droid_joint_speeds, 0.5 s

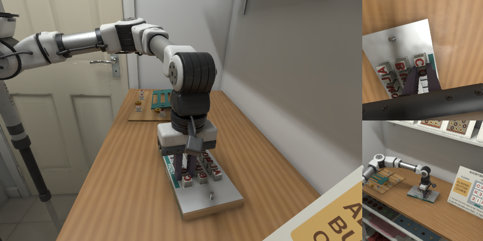R joints -7 102 97 91 79 83 5, 675 -341 37, 0 0 -100, -100 -4 0, 17. Torso joints 628. Base. Camera 571 -640 329, 26 85 -45, 96 -26 5

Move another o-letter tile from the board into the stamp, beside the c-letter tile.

[0.00, 0.00, 0.00, 0.01, 0.00, 0.00, 0.00, 0.71, 0.000, 0.000, 0.000, 0.000]
